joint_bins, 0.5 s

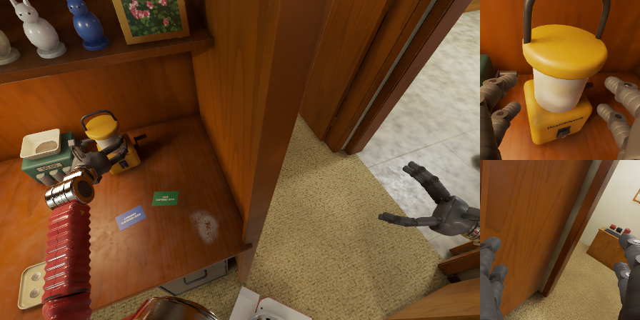R joints 18 22 -16 93 105 -64 -7, 514 -58 230, 21 98 -7, 91 -17 38, 126, tips 18 -74 147, 18 74 147, -18 74 147, -18 -74 147. L joints -21 30 50 91 -127 30 -101, 348 784 155, 78 49 -39, 57 -82 10, 98, tips 18 58 147, 18 -56 148, -18 -56 148, -18 55 148. Torso joints 511. Camera 84 213 756, 54 21 -81, 40 -91 3

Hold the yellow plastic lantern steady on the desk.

128 128 128 128 128 128 128 255 128 128 128 128 128 128 128 128 128 128 128 128 147 149 106 87 148 112 109 175 128 120 129 128 138 129 128 138 129 128 118 129 128
